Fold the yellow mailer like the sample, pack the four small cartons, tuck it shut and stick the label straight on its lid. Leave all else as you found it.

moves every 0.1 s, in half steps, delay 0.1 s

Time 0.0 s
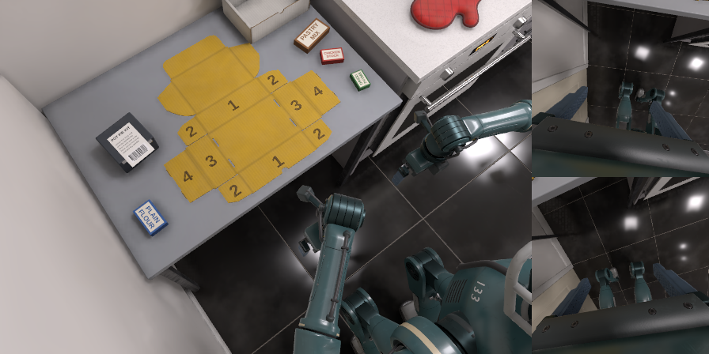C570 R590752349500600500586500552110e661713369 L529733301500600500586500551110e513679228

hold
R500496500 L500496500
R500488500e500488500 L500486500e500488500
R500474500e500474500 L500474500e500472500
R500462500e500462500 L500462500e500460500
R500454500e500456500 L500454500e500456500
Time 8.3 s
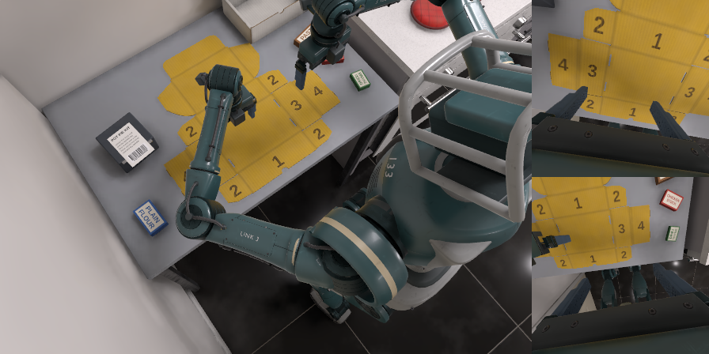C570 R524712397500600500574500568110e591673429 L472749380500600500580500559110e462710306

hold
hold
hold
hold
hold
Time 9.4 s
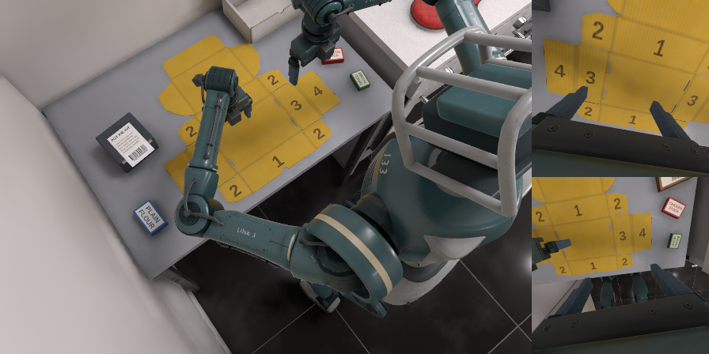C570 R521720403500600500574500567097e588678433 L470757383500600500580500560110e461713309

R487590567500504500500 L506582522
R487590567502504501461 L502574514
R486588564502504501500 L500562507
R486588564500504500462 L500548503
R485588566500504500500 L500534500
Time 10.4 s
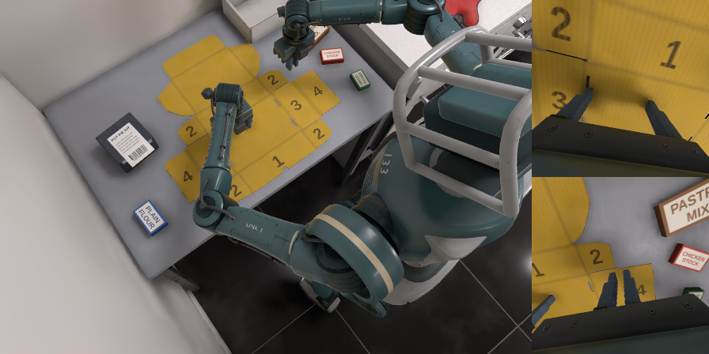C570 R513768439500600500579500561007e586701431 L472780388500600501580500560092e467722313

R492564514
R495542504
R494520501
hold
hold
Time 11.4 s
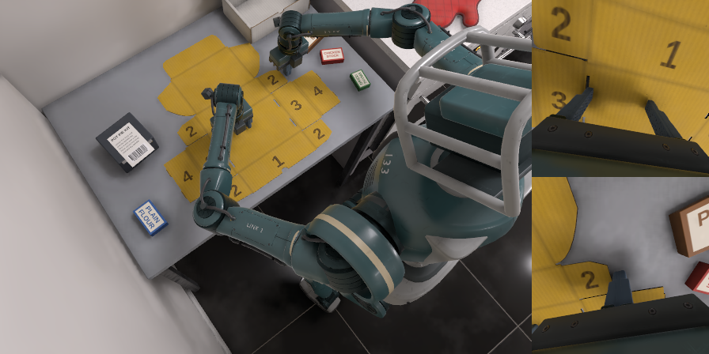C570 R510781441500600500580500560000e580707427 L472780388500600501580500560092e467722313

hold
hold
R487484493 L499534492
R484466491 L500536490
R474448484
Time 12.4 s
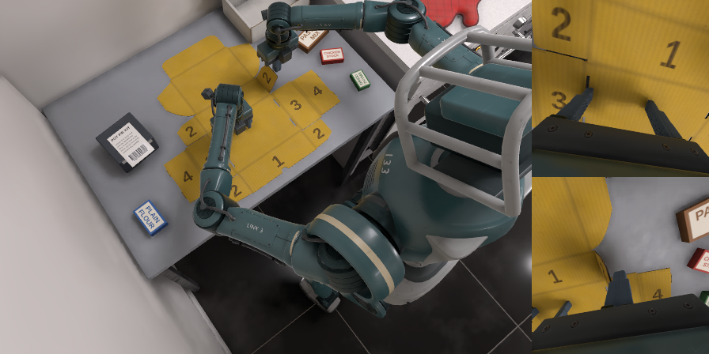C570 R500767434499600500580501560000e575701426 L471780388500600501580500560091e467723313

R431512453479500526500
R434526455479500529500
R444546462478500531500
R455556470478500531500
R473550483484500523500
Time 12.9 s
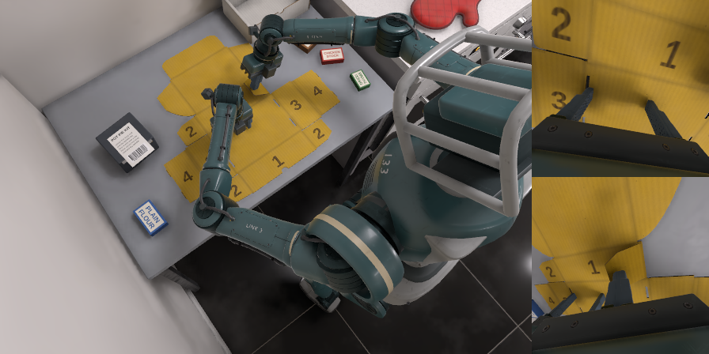C570 R484773421474595481576532557000e571708421 L471780388500600501580500560091e467723313

R487526493490500515500
R498476503
R507432507
R512416504498506499500
R518426496498512496500
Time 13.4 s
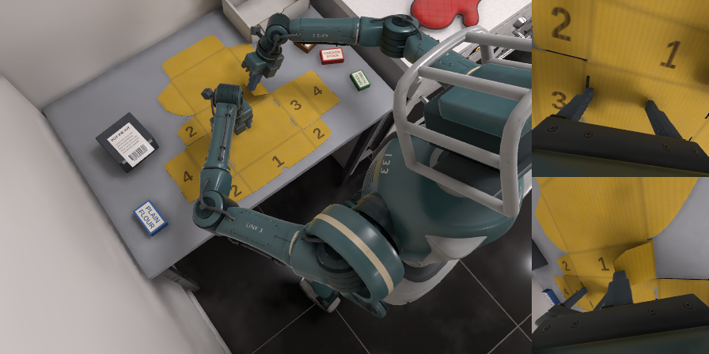C570 R483768420465590475573543554000e575711423 L471780388500600501580500560091e467723313

R526458481499522492500
R529492469498530489500
R531512463498534489500
R531514463497534490500
R532514462495534489500
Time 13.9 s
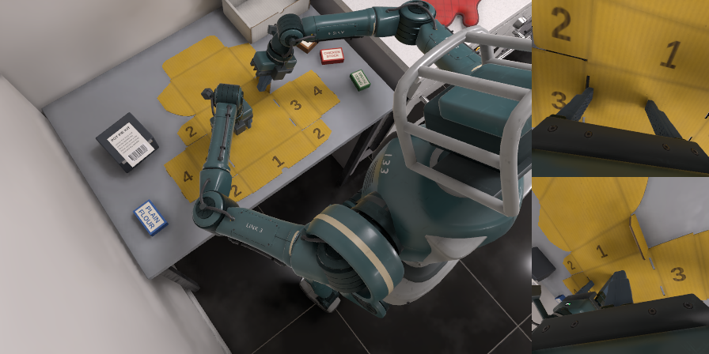C570 R491761413467593482586537534000e583706429 L471780388500600501580500560091e467723313

R532514462497534488500
R531514461497536488500
R532516462498536489500
R532516462498534489500
R532514462497534488500
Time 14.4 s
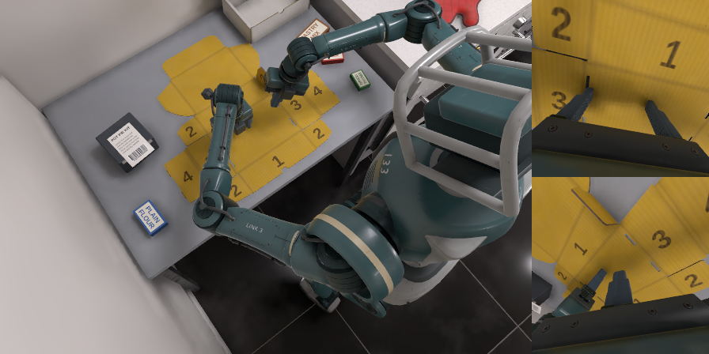C570 R501764402472595491596529503000e587706431 L471780388500600501580500560091e467723313

R532512462497536488500e496496499
R532512462497536488500e494498498
R534514460498534489500e495508497
R534516460498534489500 Le500506493
R534514460498534489500
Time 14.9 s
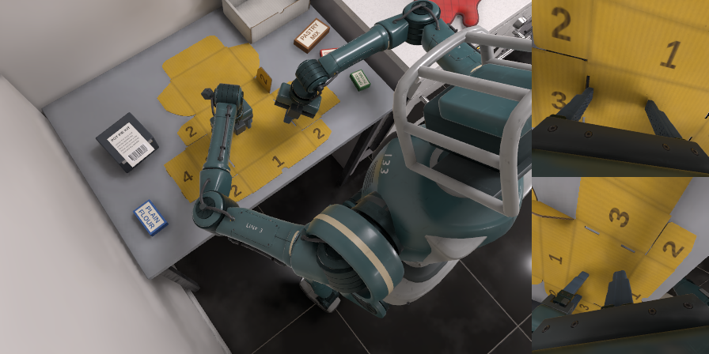C570 R511767391480598497594519472000e587707430 L471780388500600501580500560091e467723313

R534512460497534488500
R534512460497534488500
R532512459498536489500
R532514459498536489500
R534514460498534489500
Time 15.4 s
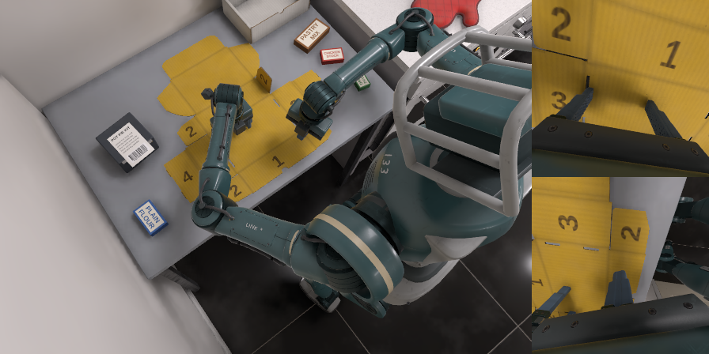C570 R520770380489599500581509442000e584711428 L471780388500600501580500560091e467722313

R534512460497534488500
R532516462497534488500
R525534469497528490500
R517548480499518494500
R509546491501510496500
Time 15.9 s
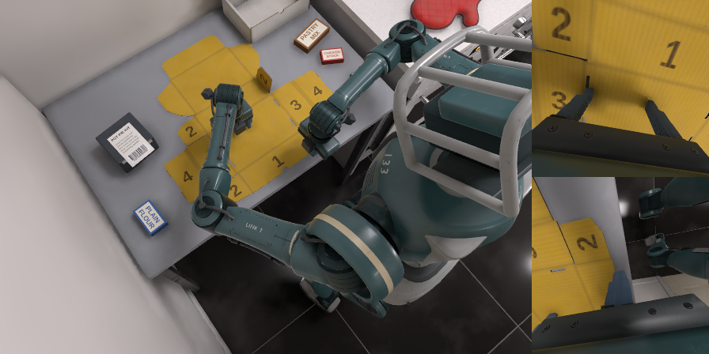C570 R529776370499600500562501422000e582717424 L471780388500600501580500560091e467722313

R500536500
R496520502
hold
hold
R491504513
R486502522
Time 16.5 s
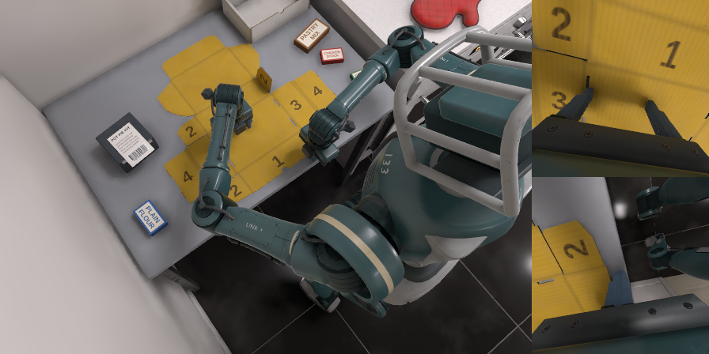C570 R530781369500600500560500420000e583721423 L471780388500600501580500560091e467722313

R489500522
R495500511
hold
hold
R493486510
R491470513
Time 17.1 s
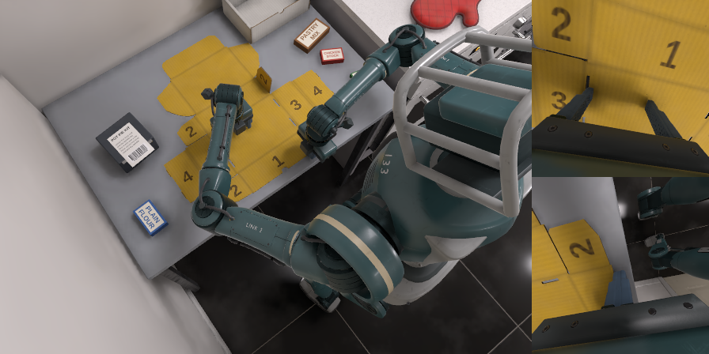C570 R529781372500600500560500420000e583720423 L471780388500600501580500560091e467722313

R486456519
R480446525 L501536488
R471444533500500503500
R465450542
R457470553505500506500
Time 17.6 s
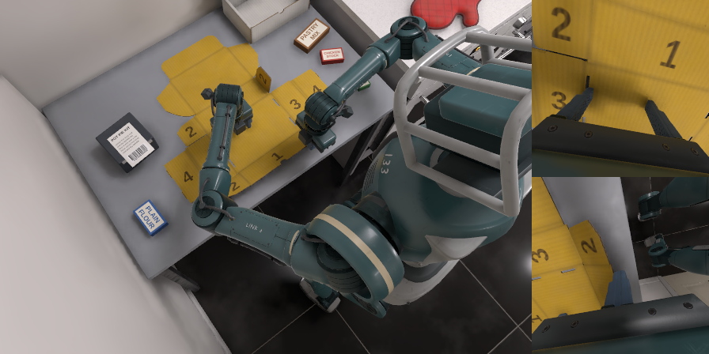C570 R527770375501600499560499420000e582715426 L471780388499600502579499561091e467722313

R452492559509500511500
R447504570515502520500
R450508570519502526500
R452520567522502528500
R457532560523502526500
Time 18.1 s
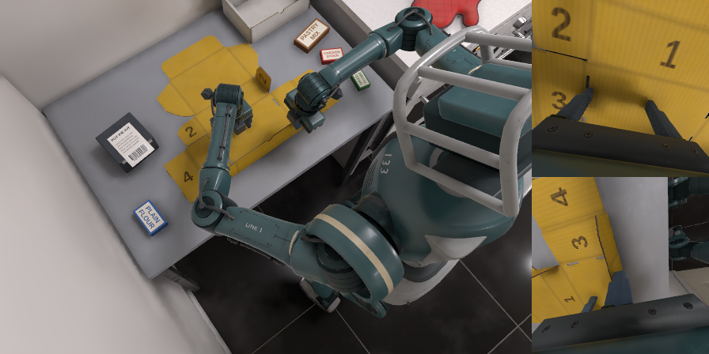C570 R515766389488599508559513421000e583710428 L471780388499600502579500561091e467722313

R470528542516502519500
R488516521
R510496490496500492500
R532484462485498477500
R549488442479498470500
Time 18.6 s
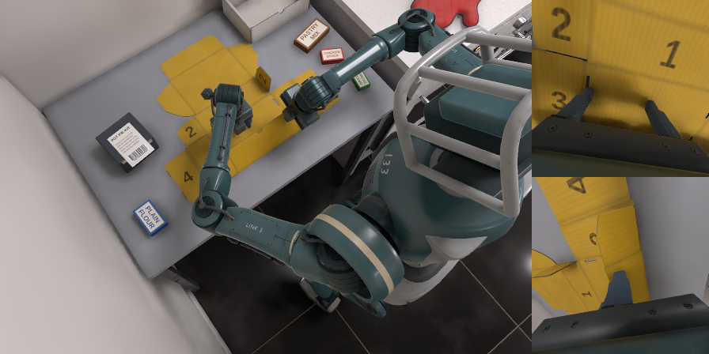C570 R511770395477596516556527422000e585712428 L471780388499600502579500561091e467722313

R557498438480498473510
R560508444484498478500
R560514454487500483528
R549514473493500490500
R537510490498500496529
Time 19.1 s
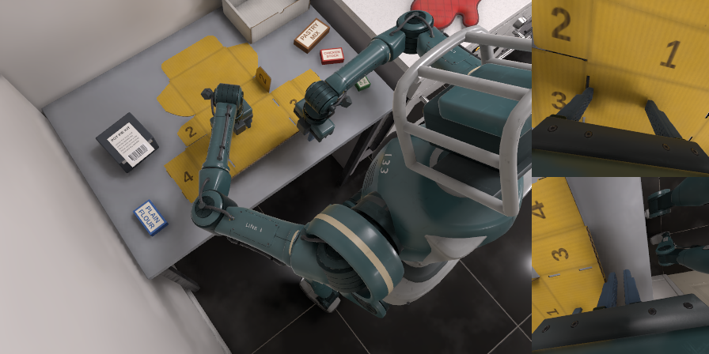C570 R527769380498600501560502420017e586713428 L471780388499600501579500561091e467722313

R531506495
R530506497500500500529
R531508498
R531508498500500497529
R530508497
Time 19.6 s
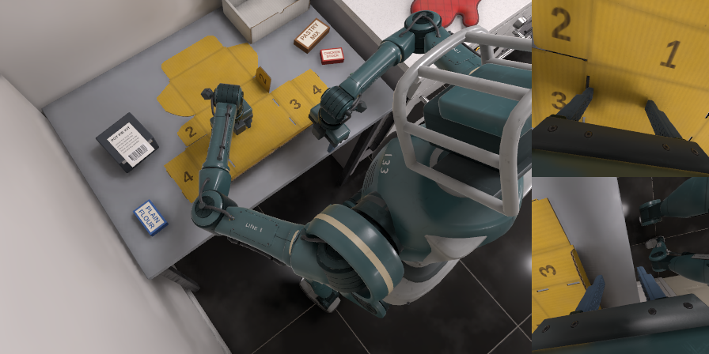C570 R536771378499600500560501420062e592715429 L471780388499600501579499561091e467722313

R530508497500500500529
R530508497
R530506497
R517504500
R504502501
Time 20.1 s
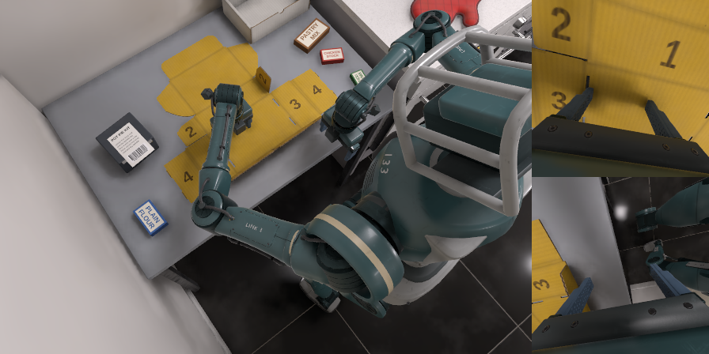C570 R545772377499600500560501420100e598716431 L471780388499600501579499561091e467722313

R497502500
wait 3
R496502502
hold
R496502502
R496502502
hold
hold
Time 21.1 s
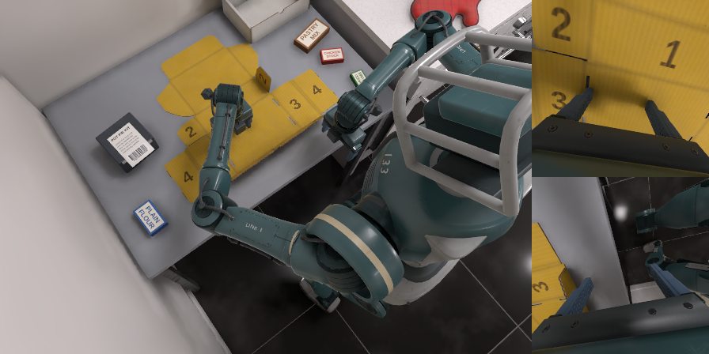C570 R546773377499600500560501420100e599716431 L471780388499600501579500561091e467722313

R488490533498498499500
R476476564
R458472566499498502500
R441476548498500503500
R424482524494500508500
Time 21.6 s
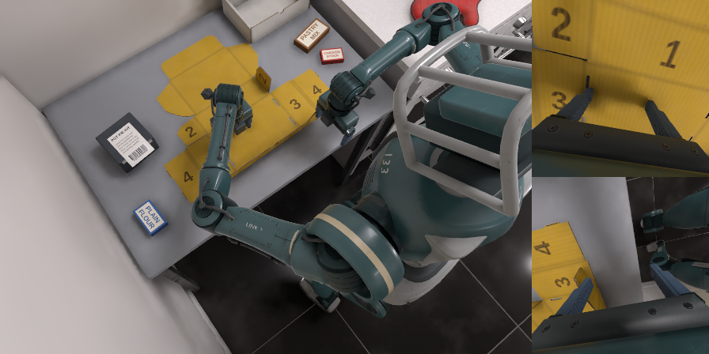C570 R540768388499600499561500421100e601712433 L471780388499600501579500561091e467722313

R415490498490500515500
R418500471486500519500
R430508457484500523482
R448514470487500518500
R463516490493500510470
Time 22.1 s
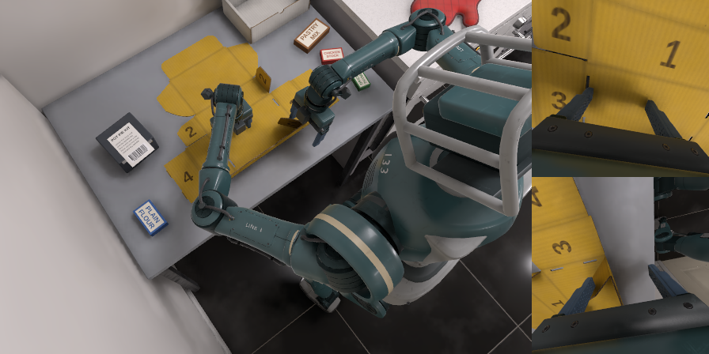C570 R520767383484598487561500421089e593714430 L471780388499600501579500561091e467722313

R468516504497498505500
R469516505497498505471
R477512505
R485510504499500502471
R489506502
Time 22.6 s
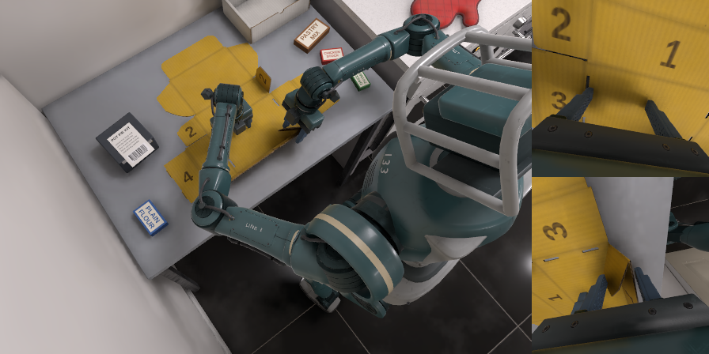C570 R513770384480597484561500421045e590716428 L471780388499600501579500561091e467722313

R490506503500500500471
R492504504
R492504504
hold
R498504499498500499515 L501530488
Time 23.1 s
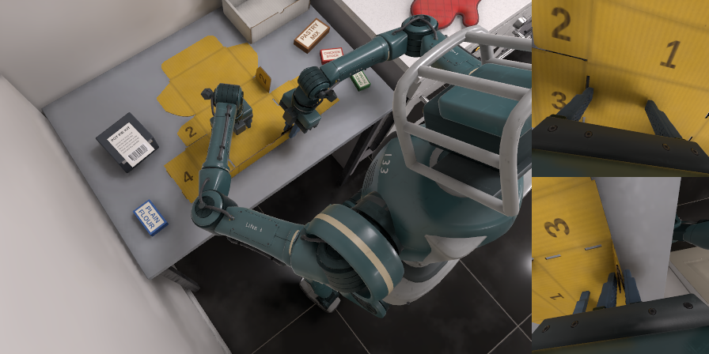C570 R511771384479597485561501421013e589717428 L471780388500600501579500561091e467722313

R500502497 L498500486
R503500500498500499530 L490468480
R506496499 L468440469500502500500
R508494499500500500529 L449430461500502500496
R506496499 L437440455499500502500
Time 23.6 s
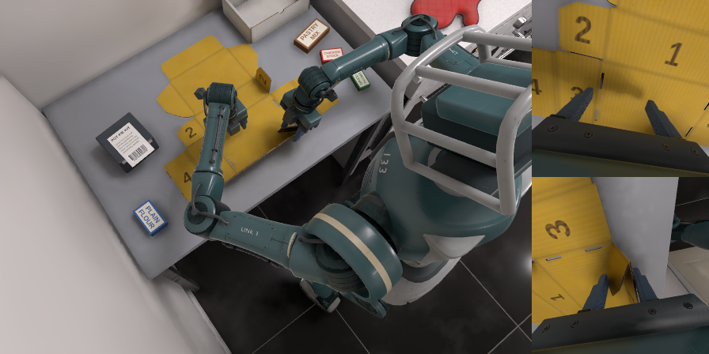C570 R512770384479597484561500421047e590717428 L467772383500600500580500560091e464719309

R507496500500500500526 L433452459499500502484
R522484504503500495500 L438474477497500505500
R537472510507500490521 L446498496494500505476
R547464514509500487500 L451512507493500507500
R550458516510500485505 L454516509494498508476
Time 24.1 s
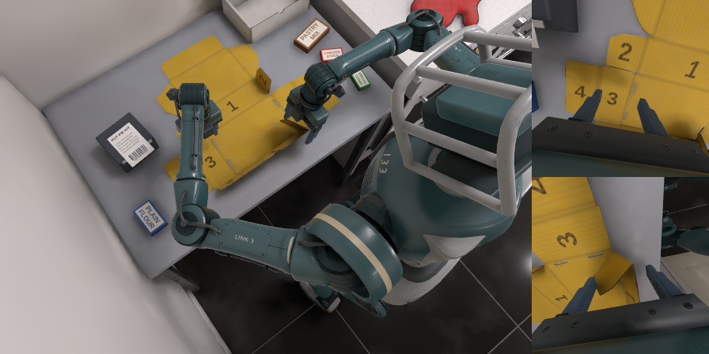C570 R518765385484598488561500421090e592714430 L450765377497600497580504560058e459713303

R541444522510500485500 L456516510496498509500
R523436526509500487500 L456516510494500508476
R475454529507500490500 L455518512493500510500
R426482528503500492500 L455518512494500508478
R404506524502500494500 L455516512494500508500
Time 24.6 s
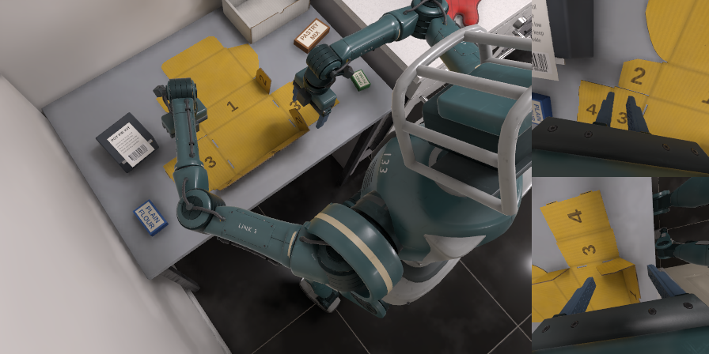C570 R521752392494600496561500421091e590705432 L438769380489599491579514560018e461712311

R405526523503500495500 L457520509494498508486
R422552520505498496500 L470536508495498506500
R438576515505498496500 L481550506498500506500
R456590510504500498500 L492548504
R470592508503500500500 L499534502
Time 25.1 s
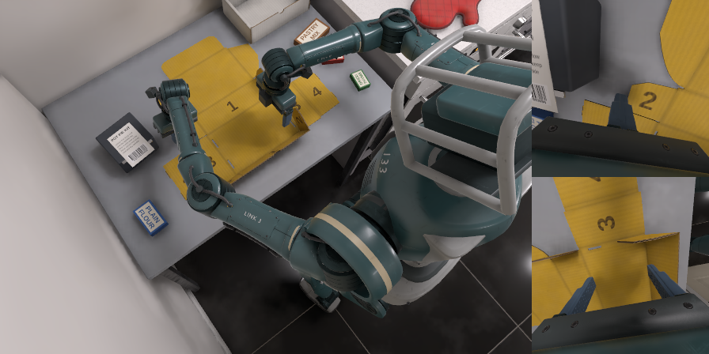C570 R499765397500600499561499421091e572706423 L430778382484598487577521560000e466712320

R484582506 L502516501500500500500
R496566502502500501500
R499546502
R500530500
R500520500
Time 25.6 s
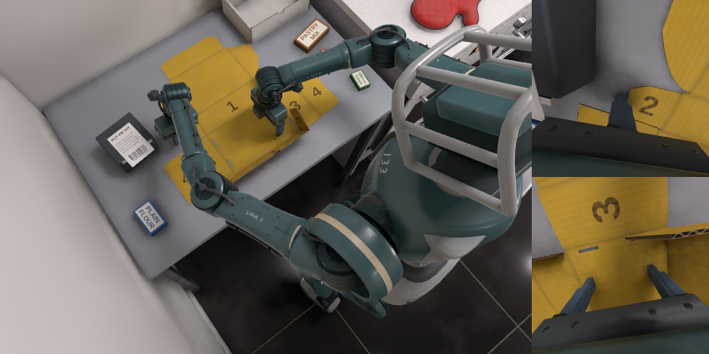C570 R496780398500600500561500421091e568714417 L430781382483598487577521560000e467714321

hold
hold
L499506502
L497508500
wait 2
R500526500 L505504506
R500532500498500499500 L510502510
L510500510
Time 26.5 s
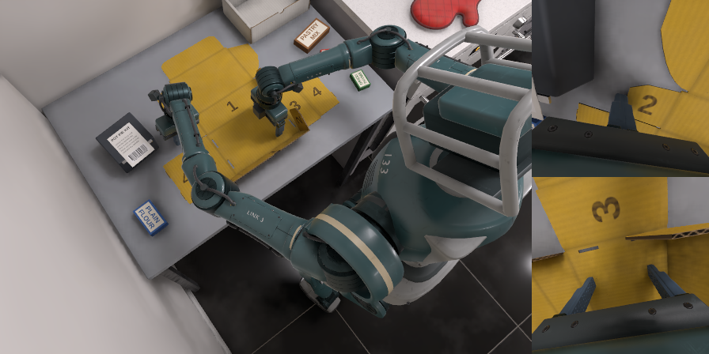C570 R496780398500600500561500421091e568714417 L430781382483598487577521560000e467714321

hold
hold
R504532501 L509490509
R507532500 L512474511e491482499
L518458516
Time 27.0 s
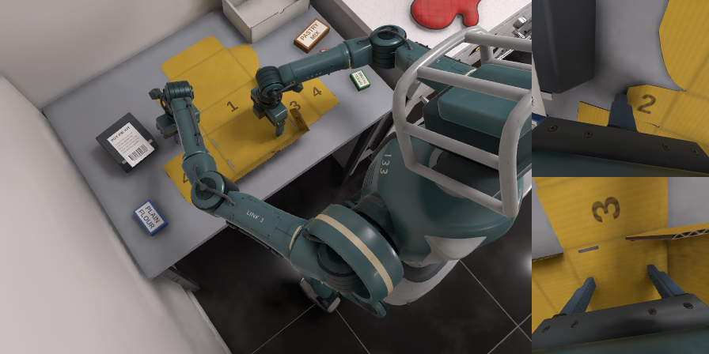C570 R496780398500600499561500421091e568714417 L431779383482598487577522560000e467714321

L524450522
R507532500 L533452529
L538460532503500495500
L535480530508500489500
L527500524514502481500
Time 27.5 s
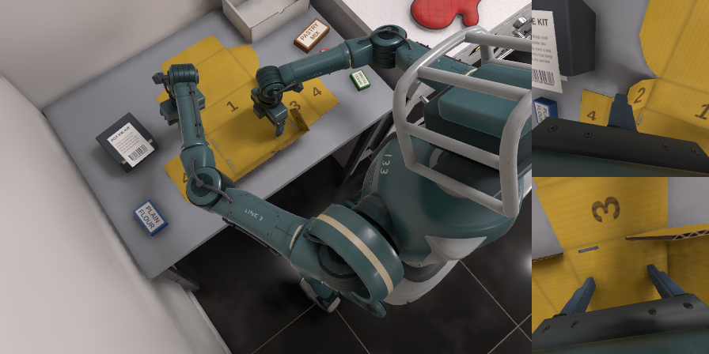C570 R496780398499600499561500421091e568714417 L437766387483598488577520560000e466708322

L524514522519502474500
L522514521520500472500
L535504530521500474500
L551500542521500474500
L557510548520500472500
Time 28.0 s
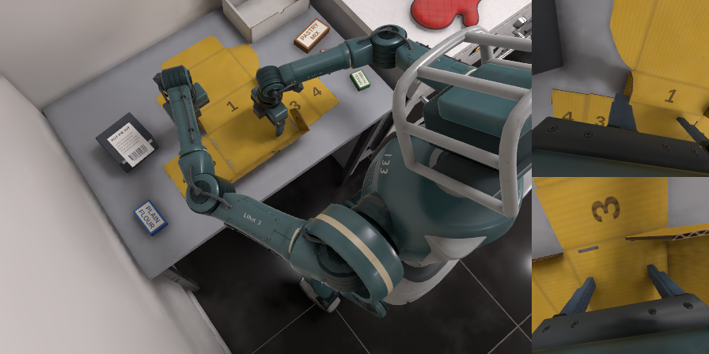C570 R496780398499600499561500421091e568714417 L445767394506600505579492561000e465711320

L553528546520500472500
L545544537521500474500
R509532501498500499500 L533554529521500474500
R507532500493500507500 L519546518515500479500
R506532499486500517500 L507526507509500487500
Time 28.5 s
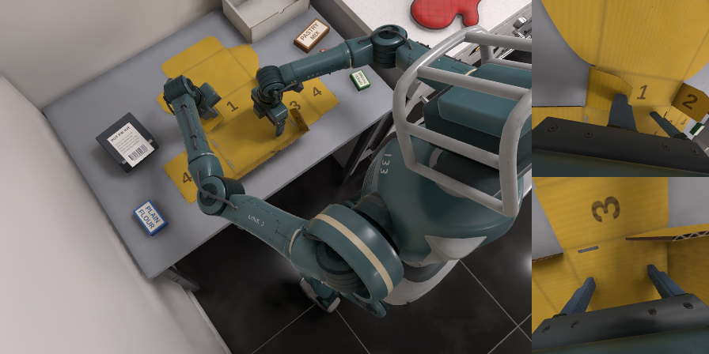C570 R496780398498600498561500421091e569714417 L457776403530592524573462556000e470718321

R504532501481500523500 L497474500505500494500
R503532500481500523500 L489430492501502498510e472474477
R502532501481500523500 L489410485502506501507
R500532500482500522500 L495420472500512503510
R500532500490500515500 L506446460498524506500
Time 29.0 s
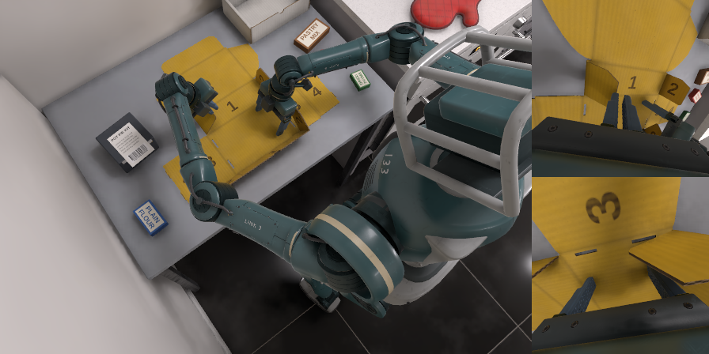C570 R496780398477596482561500421091e580718423 L457762401534590526574457552004e466716318

L515476449499532509516
L519492442500536510500
L519494442500536510509
L519494442500536510500
L519494442500536510509
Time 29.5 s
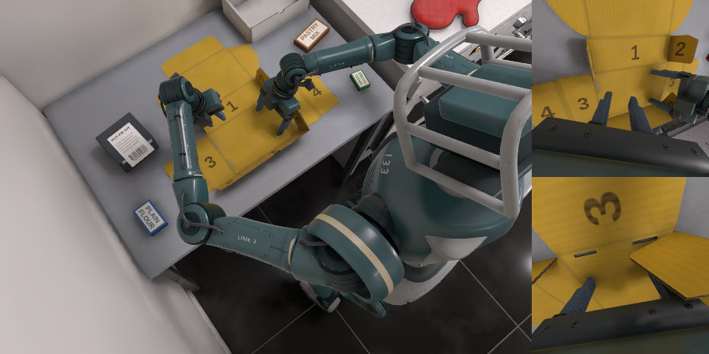C570 R496779398473594478561500421091e584719424 L462755386531594517590466527030e461715306

L518494444500536510500
L518496444500536510509
L518500444500538510500
L518502444500538510509
L517504446500536510500e491490454
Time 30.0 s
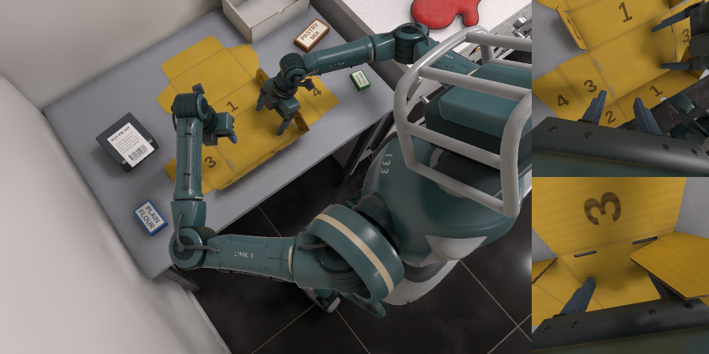C570 R496779398473594478561500421091e584719424 L468754370525597508597476494052e458715293

L518506444500536510509
L518506444500536510500
L517508446500536510509
L517510446500536510500
L518514444500536510509
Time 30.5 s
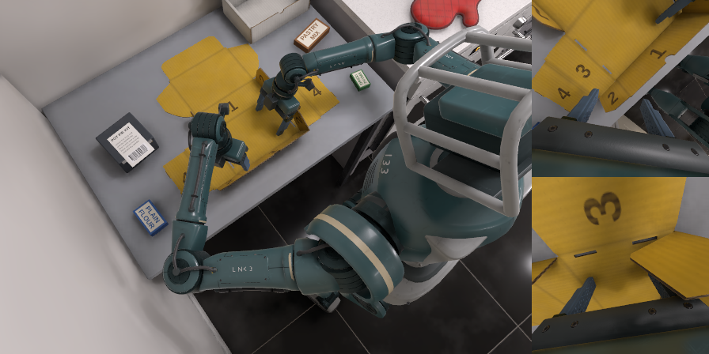C570 R496779398473594478561500421091e584719424 L474755354516599502591487461074e456713281

L517516446500536510500
L516514447500534510509
L517514446500536510500
L517518446500536510508
L517528448500534510500
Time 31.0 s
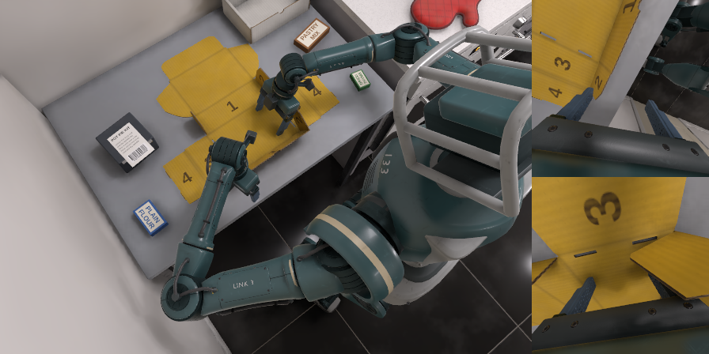C570 R496779398473594478561500421091e584719424 L479758338505600500574496433096e457711268

L514540456501530508500
L507564473499518504500
L500578490499506502500
L497554500
L498520503
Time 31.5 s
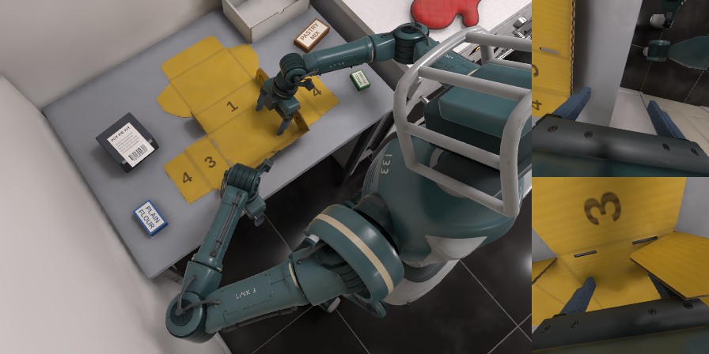C570 R496779398473594478561500421091e584719424 L482772330500600500561500421099e460712259

L498504503
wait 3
L496502502
L495504504
hold
L496502502
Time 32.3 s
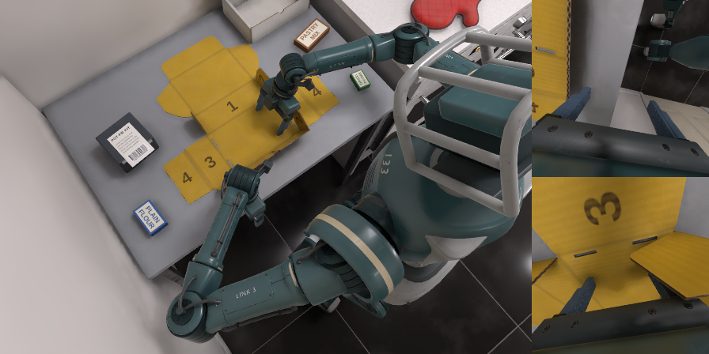C570 R496779398473594478561500421091e584719424 L482773330500600500561500421099e460713259

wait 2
R503534500 L470486518
R506536499 L447472536
R507536500 L450470555
L471474568
L501480577
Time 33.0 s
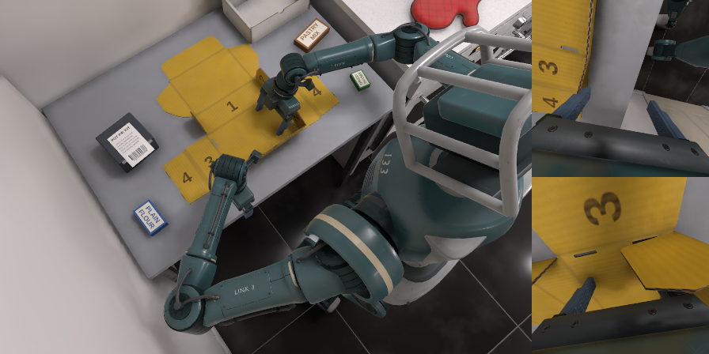C570 R496779398472594478561500421091e585720424 L474769337500600500561500421099e459713264

L528490577
L549502565e502520576
L556510552500502500483
L539516542
L515518538501500498466
